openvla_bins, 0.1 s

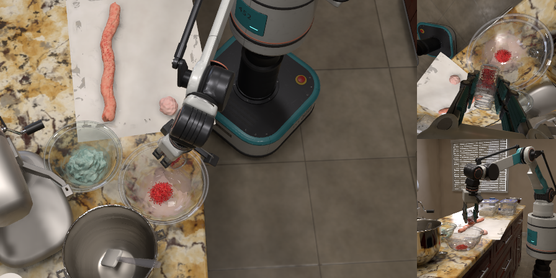R -93 30 1497, -24 22 94, -71 63 -33, 40. Camera 1537, 4 -42 -91

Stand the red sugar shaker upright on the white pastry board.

122 111 135 137 120 134 64
